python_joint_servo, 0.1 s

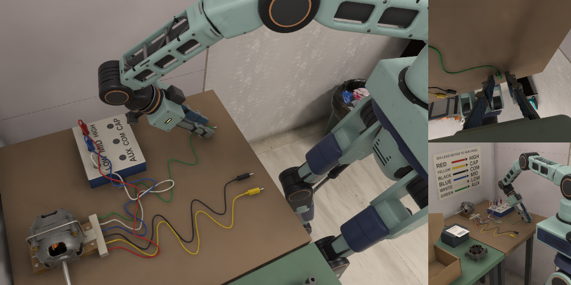R joints 14 80 1 52 -16 91 -14, 462 -170 26, -70 -9 -71, 13 -99 0, 30. Torso joints 406. Base. Camera 641 377 705, -22 -57 -79, -96 25 10
arm.servo_j([0.236, 1.392, 0.023, 0.907, -0.271, 1.593, -0.252])
arm.gripper.move(0.030)
torso.move(0.406)
base.move(0.000, 0.000, 0.000)

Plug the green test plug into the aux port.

arm.gripper.move(0.000)
